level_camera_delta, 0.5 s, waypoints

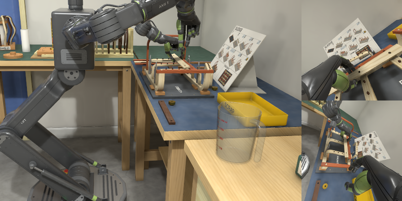R 129 182 1199, 0 100 0, 35 0 94, 36, tips 15 21 124, 24 73 125, 6 73 125, -10 40 66, -21 39 60. L 141 301 1521, 37 93 3, -92 37 -16, 21, tips 14 -29 124, 24 -65 125, 6 -65 125, -10 -43 56, -22 -42 50. Base. Camera 1264, 1 33 95, 100 -4 0

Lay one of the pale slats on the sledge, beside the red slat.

R500500500500500500501t500500500i500501500m500500500l500500500 L501508499499500500485t502483495i499508498m499509497r500501500l500500500 B500500500
